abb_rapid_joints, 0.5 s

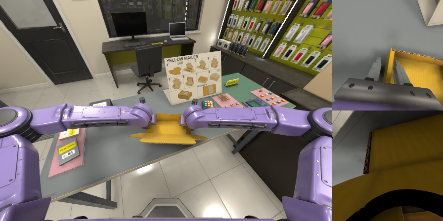R joints 108 42 69 121 -91 -85 -67, 514 -117 33, 53 -3 -85, 6 100 1, 36. L joints 106 39 71 118 -92 -83 -72, 523 92 36, 53 -2 -85, -2 -100 1, 36. Torso joints 673. Base. Head 0 46. Camera 131 0 530, 70 0 -72, 0 -100 0
T_ROB_R: MoveAbsJ [107.6,42.1,69.1,121.0,-91.4,-85.5,-66.7], vmax, fine, tool0;
T_ROB_R: g_MoveTo 36.0;
T_ROB_L: MoveAbsJ [105.8,39.1,71.4,118.0,-91.6,-83.3,-71.7], vmax, fine, tool0;
T_ROB_L: g_MoveTo 35.8;
Set_torso [673.0];
Set_base [0.0,0.0,0.0];
Set_head [-0.1,45.9];

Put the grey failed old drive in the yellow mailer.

T_ROB_R: MoveAbsJ [109.8,42.7,70.4,121.3,-87.8,-86.9,-67.7], vmax, fine, tool0;
T_ROB_L: MoveAbsJ [108.4,40.0,74.3,118.4,-86.0,-86.6,-72.9], vmax, fine, tool0;
Set_torso [674.0];
